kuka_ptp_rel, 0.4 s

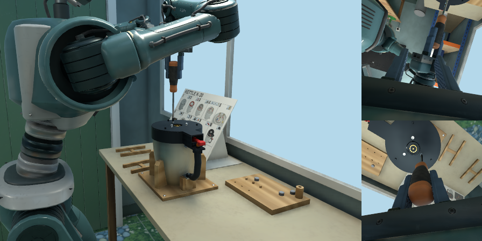R joints 108 3 -79 88 -71 102 -137, 369 65 1144, -1 0 -100, -71 70 1, 29. L joints 140 73 -123 107 -14 78 115, 350 201 1230, -18 -87 -46, 98 -16 -9, 46. Torso joints 411. Base. Camera -63 -829 1207, 45 87 -21, 89 -46 1

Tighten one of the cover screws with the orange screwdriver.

R: PTP_REL {A1 2.72, A2 0.62, A3 -3.00, A4 0.23, A5 2.76, A6 -2.80, A7 38.67}
R: GRIP(0.2)
